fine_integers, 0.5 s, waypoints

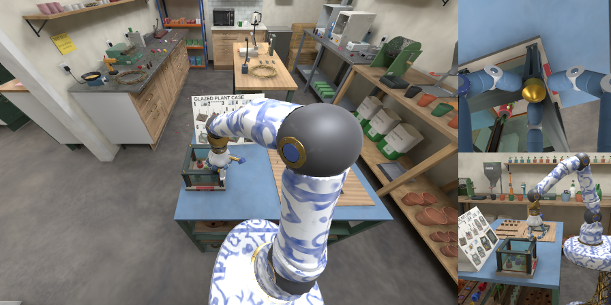R 397 188 1045, -1 0 -100, -65 76 1, 31, tips 0 -24 132, 21 11 132, -20 12 132. Base. Head 0 49. Camera 18 151 1604, 66 0 -75, 0 -100 0
39734,18841,104515,10807,-29448,-85,3086,0,-2369,13241,2060,1133,13219,-1982,1182,13229,0,0,0,3,8492

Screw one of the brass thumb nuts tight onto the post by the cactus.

39775,18858,104555,25159,-18761,-42,3055,0,-2362,13244,2067,1145,13211,-1931,1214,13228,-4,-1,0,-19,8493
